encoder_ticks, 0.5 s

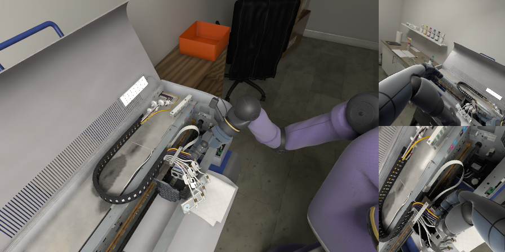R joints 17 30 18 130 37 -103 141, 481 -393 10, 84 44 -31, -1 -57 -82, 4, tips 17 32 105, 26 51 106, 7 51 106. L joints 87 29 -38 133 -117 89 -59, 395 32 274, 10 -88 -46, -99 -13 4, 83, tips 17 11 104, 26 -92 107, 7 -92 107. Torso joints 371. Camera 642 16 585, -23 -65 -72, -94 33 0
2245,2392,2253,3522,2464,878,3652,4,17,32,105,26,51,106,7,51,106,3034,2383,1617,3564,713,3059,1381,83,17,11,104,26,-92,107,7,-92,107,371

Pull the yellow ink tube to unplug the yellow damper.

2324,2475,2231,3437,2651,789,3780,0,18,40,102,26,44,104,7,48,105,3033,2384,1617,3566,712,3058,1382,83,17,11,104,26,-92,107,7,-92,107,372
